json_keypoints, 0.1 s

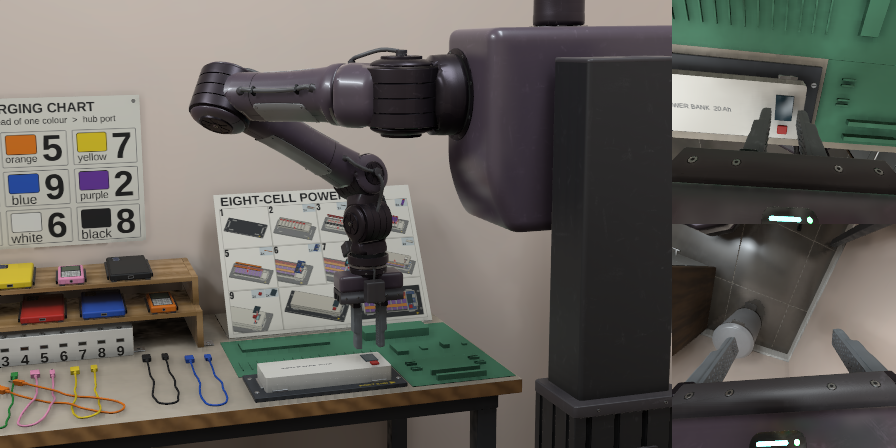R 560 -332 173, 0 0 -100, 90 43 0, 110. L 351 190 65, 1 0 -100, 0 -100 0, 29. Base. Camera -1245 680 576, 95 -26 -18, -27 -96 -1
{"right": {"points": [559.7, -332.8, 293.5, 501.3, -360.6, 173.3, 618.4, -304.1, 173.7]}, "left": {"points": [349.9, 190.7, 184.6, 350.6, 165.7, 64.7, 350.7, 214.5, 64.5]}, "base": [0.0, 0.0, 0.000]}

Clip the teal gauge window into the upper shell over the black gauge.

{"right": {"points": [559.3, -332.7, 293.6, 501.0, -360.6, 173.4, 618.0, -304.1, 173.8]}, "left": {"points": [338.8, 190.0, 224.0, 339.4, 145.4, 104.1, 339.7, 234.2, 104.0]}}
